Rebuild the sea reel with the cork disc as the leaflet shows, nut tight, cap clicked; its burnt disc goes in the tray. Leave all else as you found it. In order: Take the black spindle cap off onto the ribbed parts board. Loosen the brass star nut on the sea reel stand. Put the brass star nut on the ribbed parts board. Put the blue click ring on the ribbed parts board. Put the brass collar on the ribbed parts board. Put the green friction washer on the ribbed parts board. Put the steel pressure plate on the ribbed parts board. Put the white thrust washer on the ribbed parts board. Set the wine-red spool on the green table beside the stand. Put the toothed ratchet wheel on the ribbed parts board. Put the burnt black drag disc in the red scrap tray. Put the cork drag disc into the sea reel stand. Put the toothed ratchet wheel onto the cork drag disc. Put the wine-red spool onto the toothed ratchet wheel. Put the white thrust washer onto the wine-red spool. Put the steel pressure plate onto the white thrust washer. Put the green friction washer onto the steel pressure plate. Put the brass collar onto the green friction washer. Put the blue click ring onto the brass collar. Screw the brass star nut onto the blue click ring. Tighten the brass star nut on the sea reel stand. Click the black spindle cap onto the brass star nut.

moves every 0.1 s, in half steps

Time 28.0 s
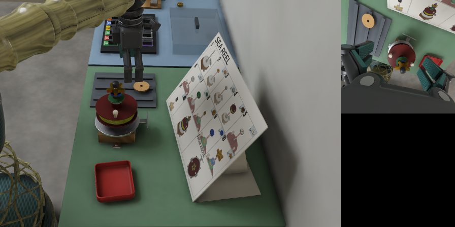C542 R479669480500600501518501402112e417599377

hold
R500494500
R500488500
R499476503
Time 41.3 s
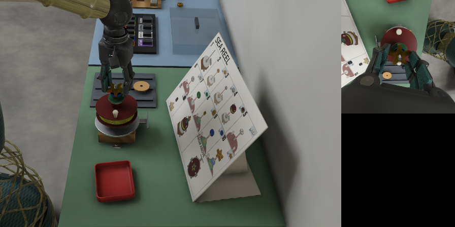C542 R469678472500600500403500524050e370571426

R497500503502458499500e515506459
R495500502502426499500e526514425
R495500502502398499500
R492500501503386501500e541534399
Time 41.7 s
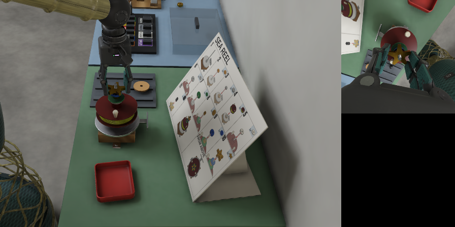C542 R468678472500600499406500465050e375573413

R493498499503384501500e546542395
R493498499503386501500
R495498498503386501500e548552409
R497498497503386503500
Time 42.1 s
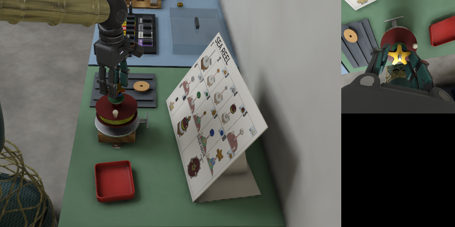C542 R467678471501600499466500406050e384583393

R496498495502386504500e549560422
R498498496501388502500
R500498496501388502500e546562436
R500498496501384502500
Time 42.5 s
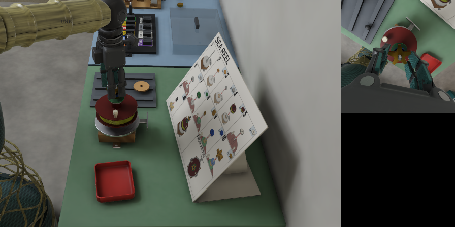C542 R467678470501600499549499413050e394595378

R502498495501384502500e544564450
R503498497501386502500
R505498498502388504500e541562464
R506498499501390502500
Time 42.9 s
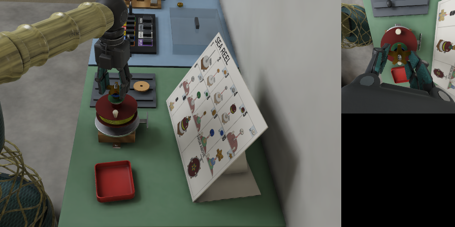C542 R468678468501600500598499481050e402608368

R506498499501392502500e539558474
R507498501501392502500
R505498502501392502500e537556486
R506498504499394503500
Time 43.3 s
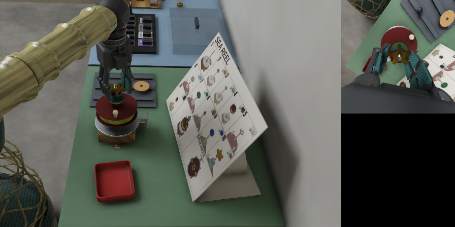C542 R469678468501600500581499559050e410620363

R507498506499394503500e535550495
R505496507499392503500e533550496
R505496507499392503500e532548499
R503496507499392503500e531546502
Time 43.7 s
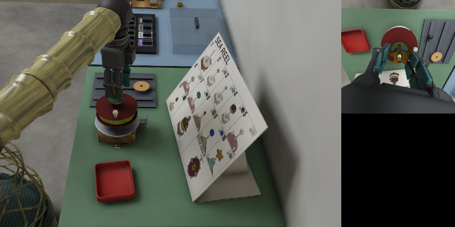C542 R470678469500600500513500599050e417631362

R501496508501392502500e528544503
R501496508500416500500e521532504
R500496504500460500500
hold
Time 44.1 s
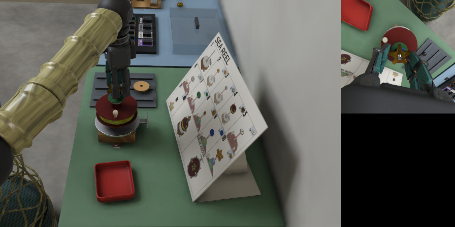C542 R470678470500600500465500594050e421638362

hold
R500500500500500500500
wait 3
R500500500500500500514
hold
hold
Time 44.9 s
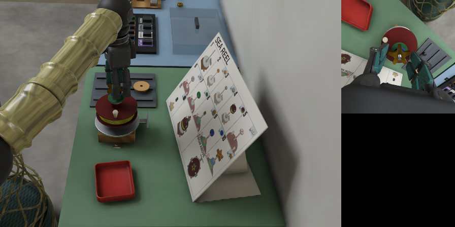C542 R470678470500600500465500594064e421638362

hold
R499500503500502500500
R500498500500536500500
R498496496500578500500e483468501
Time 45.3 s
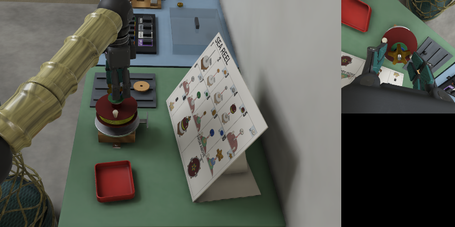C542 R470678470500600500475500597064e420636362

R496496495500600500500
R498500495500604500500e475458502
R498498496500606500500
R495498498500608500500e472454506
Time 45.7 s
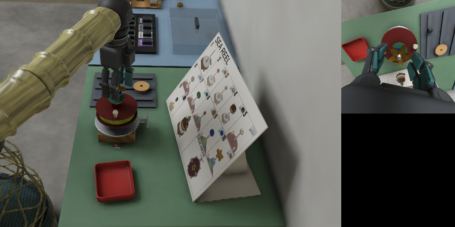C542 R470678469500600500551500586064e415627362

R492498497500610500500
R495500498500610500500e468452512
R494500501500610500500e470452515
R494500501498610501500
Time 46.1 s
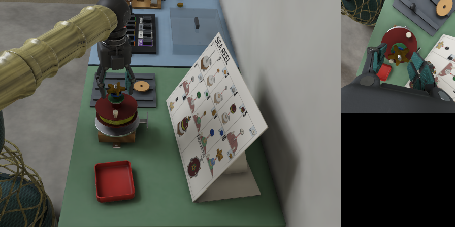C542 R468678469500600501598500520064e408616365

R494498501498610501500e467444523
R493498505499612498500
R496500506499610498500e464446531
R496498506500608500500
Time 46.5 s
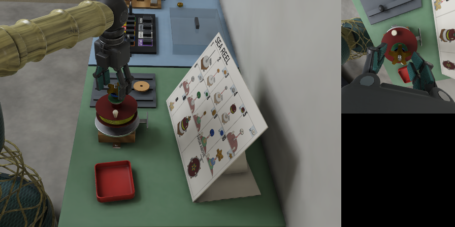C542 R467678469500600500580500440064e400604371

R496498506500610500500e463446540
R496498506500610500500
R499500507500610500500e461444554
R501500508497608499500e461446561
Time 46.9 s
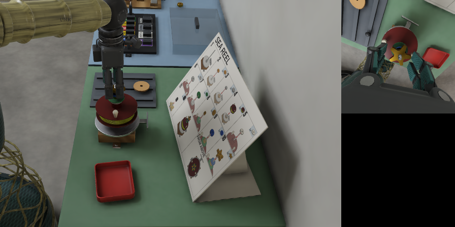C542 R467678470500600501509501400064e391591382

R502500505497610499500e459448566
R502498505500610500500
R504498505500610500500e457450576
R506498504499608498500e461456580
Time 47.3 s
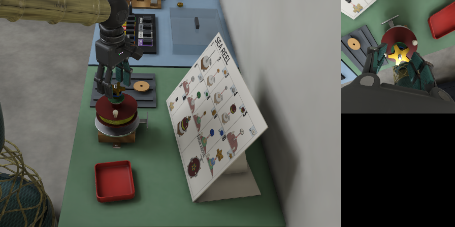C542 R467678472500600500432500426064e382580397

R506500504497610499500
R505500502498610501500e460464592
R504500500500582500500
R502500499499536498500
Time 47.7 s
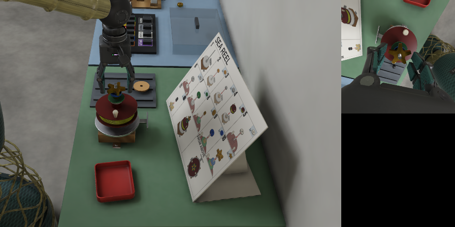C542 R469678472500600500400500493064e374573415

hold
hold
R500500500500498500476
hold
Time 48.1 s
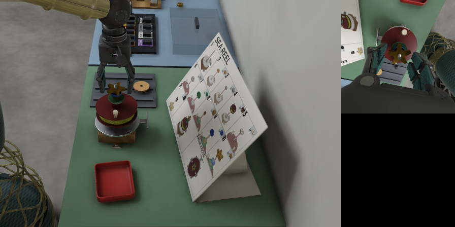C542 R469678472500600500400500496063e374572416

hold
hold
hold
R498500501500470500500
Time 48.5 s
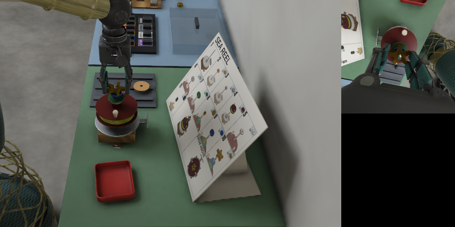C542 R469678472500600500400500496050e374572416

R494500501501426502500e529524431
R494500501501398502500
R493500499503390501500e546542406
R493498499501388502500
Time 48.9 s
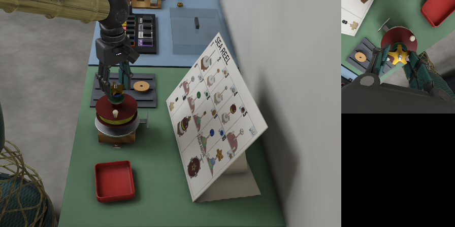C542 R468678472501600499425500434050e381579400

R495498498501390502500e548552416
R497498497502388504500
R498498496502390504500e547558429
R498498496501390502500
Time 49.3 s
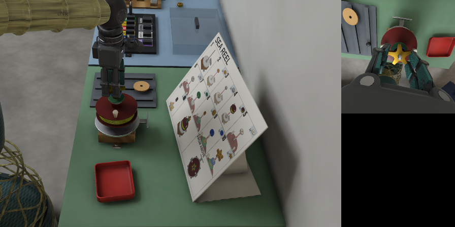C542 R467678470501600500499500400050e390590383

R500498496501390502500e544560441
R500498496501388502500
R503498497501388502500e543562455
R504498498501390502500
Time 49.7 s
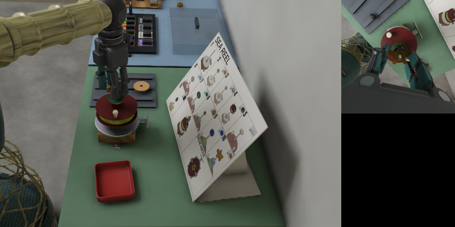C542 R467678469501600500574499432050e399602372

R505498498501390502500e540562467
R506498499501390502500
R506498499501390502500e540560476
R505498502501390502500
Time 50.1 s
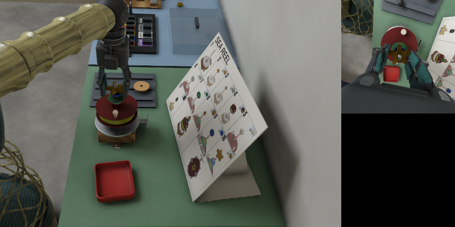C542 R468678468501600500600499509050e407615365

R506498504501390502500e537556486
R504498505501388502500
R505498507501390502500e534552494
R503498507499392503500e535552495
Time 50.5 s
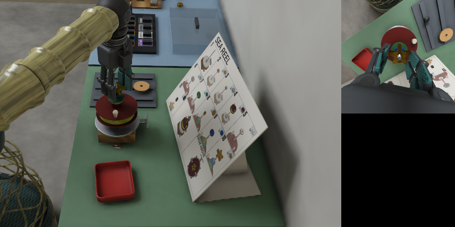C542 R470678469501600500560499580050e414626362

R503498507499394503500e532548499
R501498508501394502500e529546501
R500498509501394502500e527544501
R499498507501416502500e521534504
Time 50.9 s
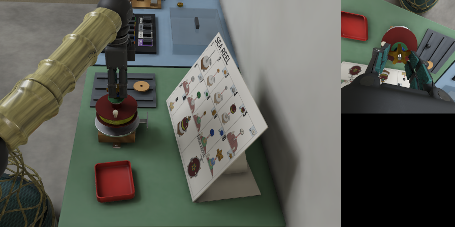C542 R470678470501600500483500599050e420637362

R500498504499458503500
R499498503
R498498501500498500500
hold
